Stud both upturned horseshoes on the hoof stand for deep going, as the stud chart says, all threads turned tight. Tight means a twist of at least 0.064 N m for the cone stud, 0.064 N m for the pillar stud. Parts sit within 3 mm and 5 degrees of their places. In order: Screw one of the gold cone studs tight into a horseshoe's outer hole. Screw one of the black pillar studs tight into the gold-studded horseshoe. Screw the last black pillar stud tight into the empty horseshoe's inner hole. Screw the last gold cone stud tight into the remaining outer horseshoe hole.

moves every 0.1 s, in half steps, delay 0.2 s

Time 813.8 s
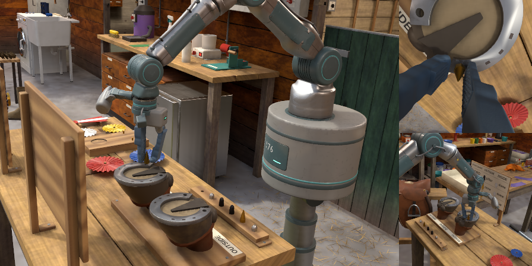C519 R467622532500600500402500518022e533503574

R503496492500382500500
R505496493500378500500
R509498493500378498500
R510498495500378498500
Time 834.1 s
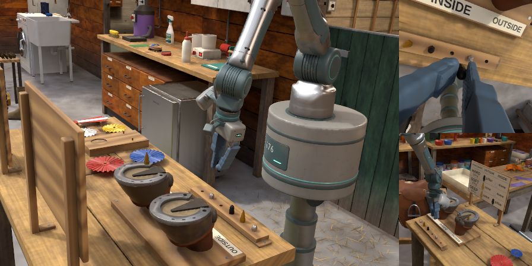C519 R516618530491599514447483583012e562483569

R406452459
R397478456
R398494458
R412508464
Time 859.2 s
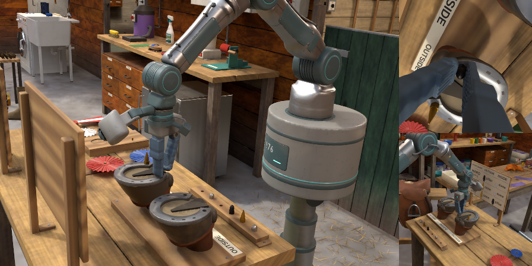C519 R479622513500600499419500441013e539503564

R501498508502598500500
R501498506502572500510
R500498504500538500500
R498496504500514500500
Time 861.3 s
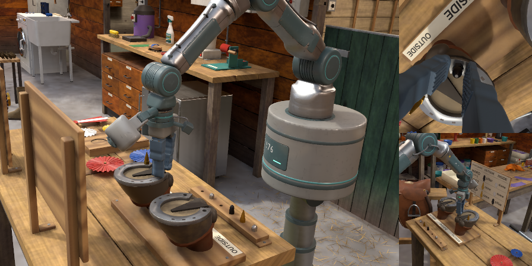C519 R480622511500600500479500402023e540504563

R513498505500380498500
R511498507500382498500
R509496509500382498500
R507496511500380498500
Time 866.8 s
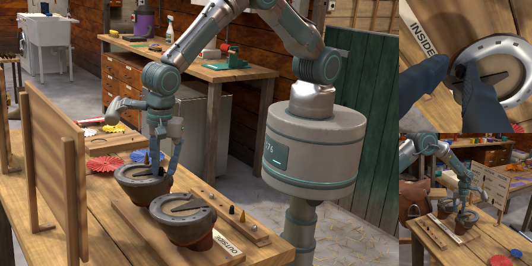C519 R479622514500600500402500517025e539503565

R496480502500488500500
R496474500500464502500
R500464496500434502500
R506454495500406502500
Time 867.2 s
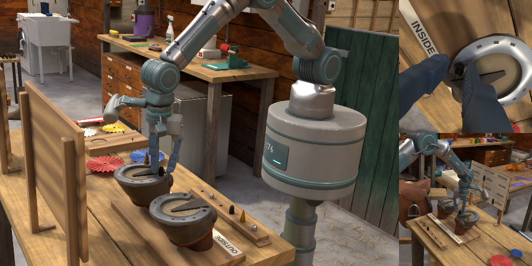C519 R478619514500600500400500507025e539502565

R520450494498390502500
R538454496498384502500
R556466499498382502500
R568480502496382502500
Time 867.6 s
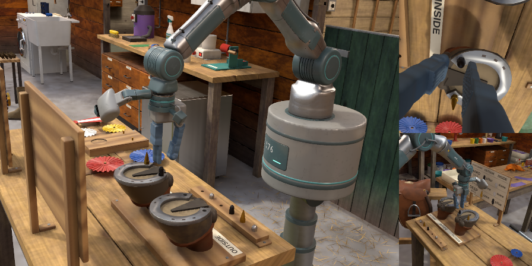C519 R482611512498600499422498438025e544496567

R575492505496384500500
R575494507496384498500
R575498509498384496500
R575500509498384496500
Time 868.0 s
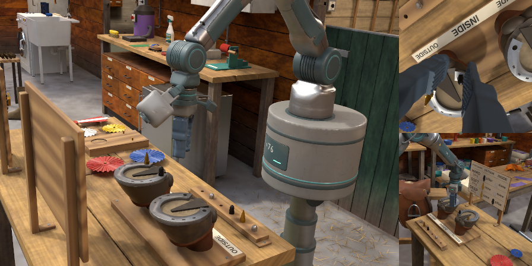C519 R496608513499600495494495400025e552488570

R576504513498384496500
R574506515498382496500
R572512517497382494500
R566518518499384494500
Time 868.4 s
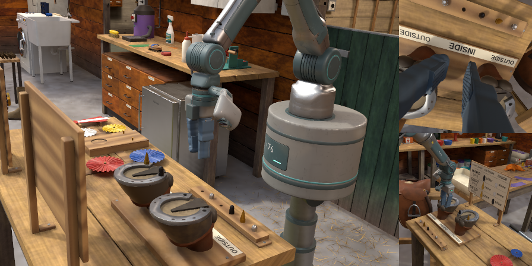C519 R512610515504600495570493429025e558483571

R562526518499384494500
R556532519499384494500
R548540518501384494500
R540546516504384496500
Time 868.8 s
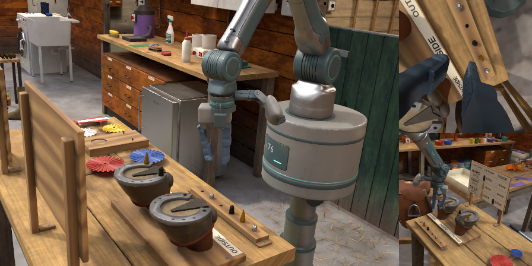C519 R524615518510600500599490504025e561483569

R530550515504382496500
R523554514504382496500
R513556513504384496500
R507558509504384498500
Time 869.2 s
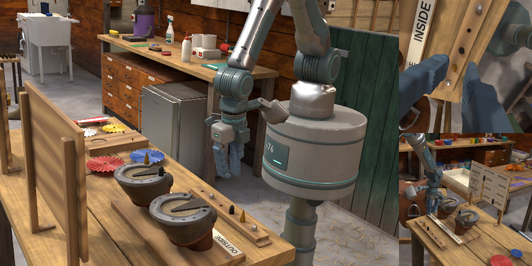C519 R531626520508599510563487577025e561488562

R501554506504384500500
R496544504504384500500
R494532503502396500500
R496522500502416500500
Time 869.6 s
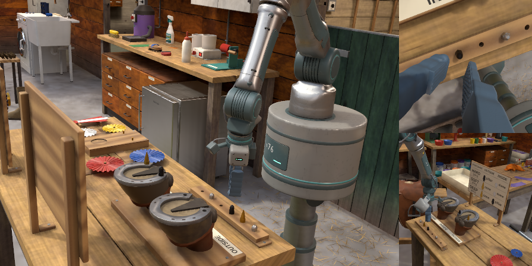C519 R531637521498599516485484598025e561494555

R498512500500446502500
R498502500500476502500
hold
R500496502
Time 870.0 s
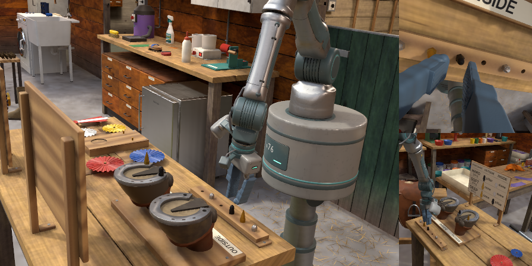C519 R530641521491599514446483582025e561496553

hold
R502506504
R501520506
R499532508500502500500
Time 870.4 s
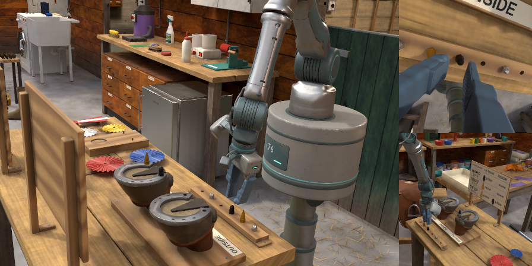C519 R530641521491599514446483583025e561496553

R497538508
R499534506
R501528506
R500518504
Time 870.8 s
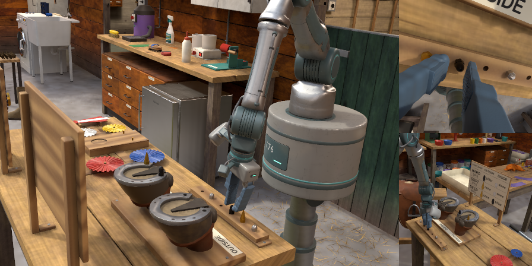C519 R529649522491599515447483583025e558501549

R500512502
hold
R502500502
R502498502498500500476
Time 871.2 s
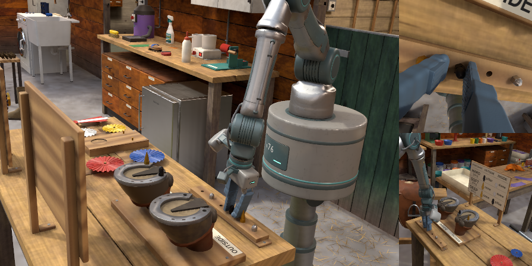C519 R529652522491599514447483583025e557503548

hold
hold
hold
hold
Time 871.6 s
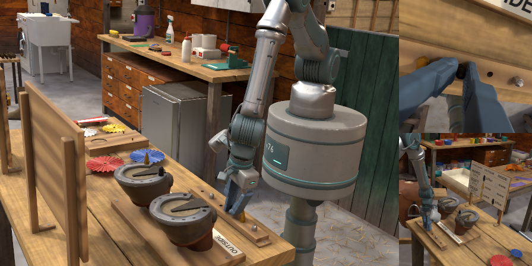C519 R529652522491599514447484583012e557503548

hold
R502488502
R502476502
R500456502
R500436502
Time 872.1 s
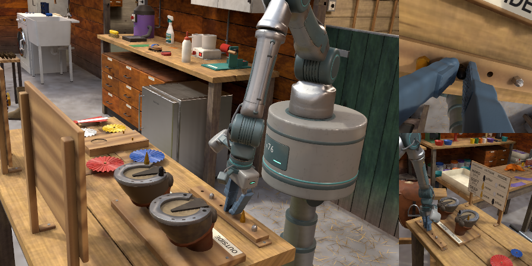C519 R529651522491599514447484583012e558502549

R496414498
R493398495
R485388485
R476386476
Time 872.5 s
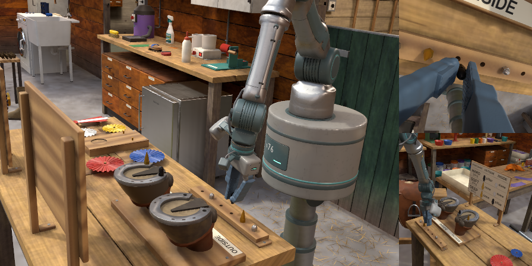C519 R529637521491599513447484583012e563491556

R462394461502500500500
R451408448
R437432434
R428454422
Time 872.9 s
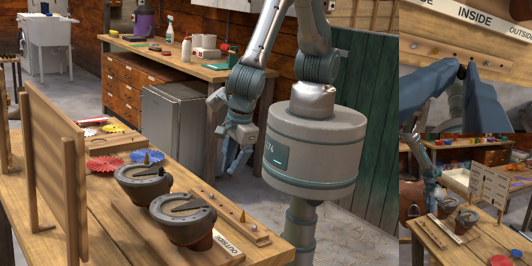C519 R523615515491599514447484583012e566485563

R422478417
R424494419
R435508432498500502500
R449514447
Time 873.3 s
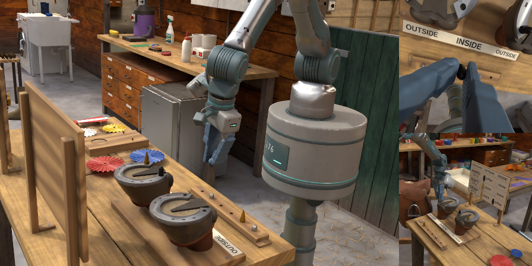C519 R509607499492599515446483583012e559495555

R469520467
R484522483
R493514495
hold
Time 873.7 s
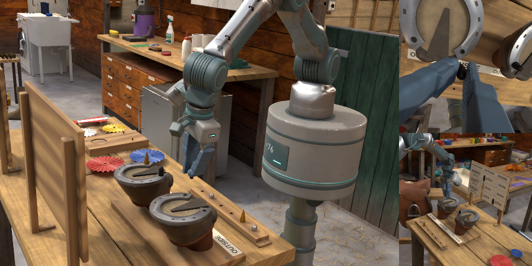C519 R499610488492599514447483583012e554505549

hold
R502498504
R502500504
R499510508
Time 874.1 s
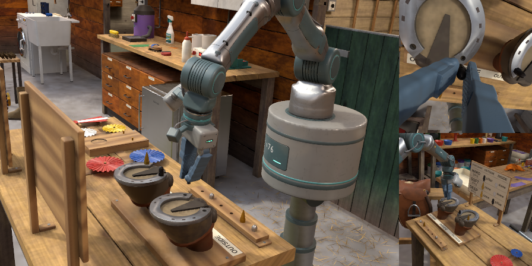C519 R499612488491599514447484583012e554506549

R495522511502500502500
R493530513
R493528511
R497520508
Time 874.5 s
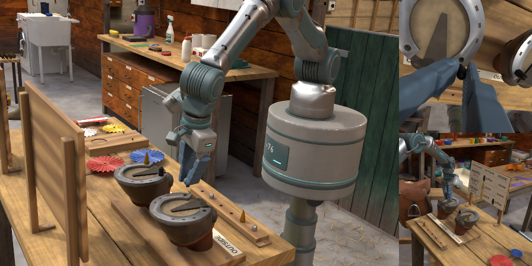C519 R498616489491598515447482583012e552508548

R499514506
R502510504
R502508504
hold
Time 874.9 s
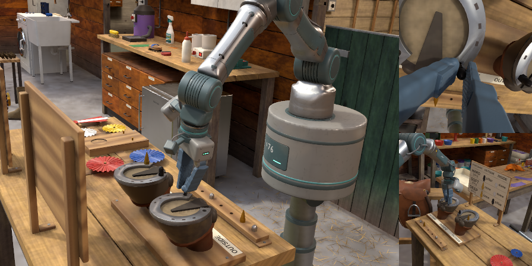C519 R497620490490598515447482583012e551509547

hold
R504498504500522500500
R505498506500550500500
R509498505498582500500
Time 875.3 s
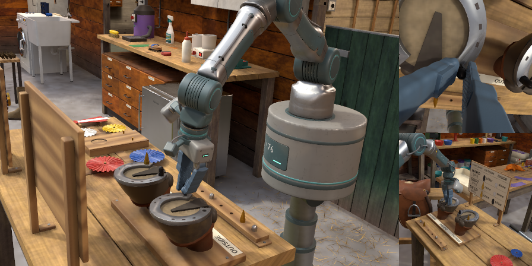C519 R497621490491598515451482585011e551510547

R511498505498604500500
R510498503498616500500
R510498501500620500500
R510498499500620500500
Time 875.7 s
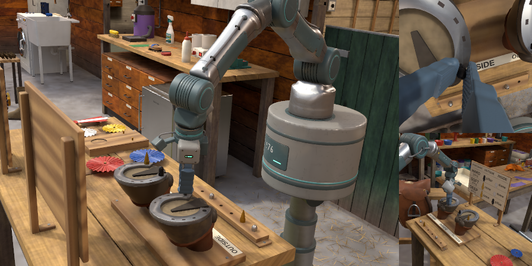C519 R498621490503598517516483597011e548514547

R510498497498618500500
R508498495498618500500
R508498495500618500500
R505498493500618500500
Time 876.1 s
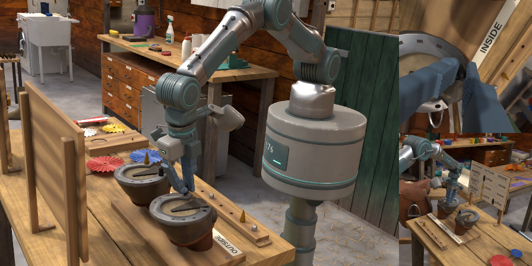C519 R500621489515598509584483552012e545515549

R503498494500618500500
R501498494498618502500
R499498494498616502500
R497498494498616500500
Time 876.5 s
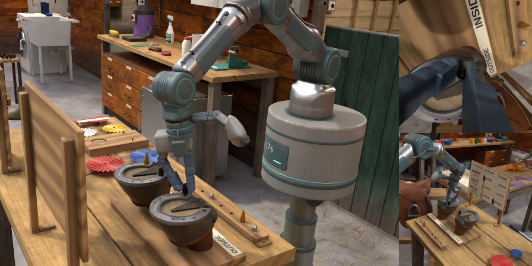C519 R500621487517598495594483471012e544510553

R496498496498618500500
R494498497500618500500
R494498499500618500500
R494498501500618502500
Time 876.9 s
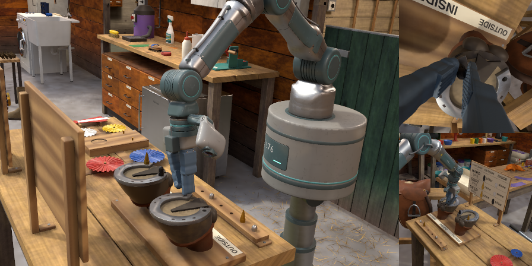C519 R499621486508598484541482411012e547505555

R494498503498618502500
R494498505498614502500
R494498505500612500500
R495498507500612500500
